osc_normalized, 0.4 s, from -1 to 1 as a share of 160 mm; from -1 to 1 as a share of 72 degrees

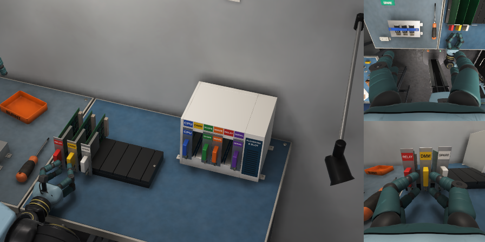R 526 -6 947, 100 0 0, 0 -100 -3, 19, tips 18 -18 131, 19 17 131, -19 17 131, -19 -18 131. L 516 197 1267, 0 0 -100, 0 -100 0, 112, tips 19 66 131, 19 -66 131, -19 -66 131, -19 66 131. Base. Camera -525 -669 2197, 72 21 -66, 30 -95 2

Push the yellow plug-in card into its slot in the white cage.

[0.161, -0.010, -0.003, 0.000, 0.000, 0.000, 0.65, 0.000, 0.000, 0.000, 0.000, 0.000, 0.000, 0.000, 0.000, 0.000, 0.000, 0.000, 0.000, 0.000, 0.000, 0.000, 0.000, 0.000, 0.000, -1.00, 0.000, 0.000, 0.000, 0.000, 0.000, 0.000, 0.000, 0.000, 0.000, 0.000, 0.000, 0.000, 0.000, 0.000, 0.000]
